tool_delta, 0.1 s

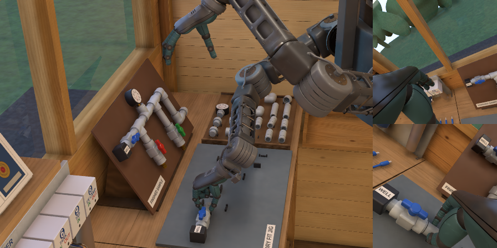R 7 1065 1439, -1 100 0, -98 -1 22, 7, tips 15 32 124, 15 62 125, 7 45 63, -10 43 56. L -16 554 1399, 0 100 0, 100 0 10, 96, tips 15 12 123, 21 -106 124, 4 -106 125, -13 -107 122. Base. Camera 1107, -2 47 88, 100 5 0

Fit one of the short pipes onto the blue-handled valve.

R504501500500500500493t502515495i502485495m500499501r500500500 B500500500
